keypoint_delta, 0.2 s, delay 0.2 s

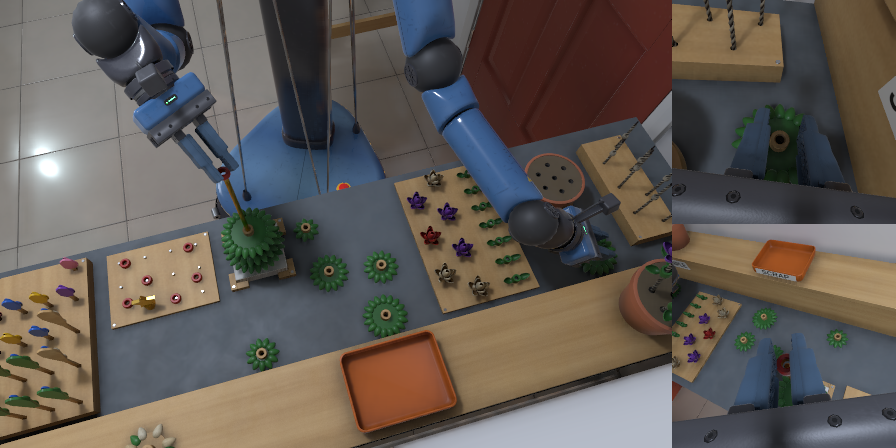R -169 567 362, 57 60 -56, -70 0 -71, 17. L 484 848 361, 80 60 7, 9 0 -100, 28. Base. Camera 883, -2 90 44, 100 2 0

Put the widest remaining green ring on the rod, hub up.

R499535500489499489512499512 L501512501496500526501500471 B500500500
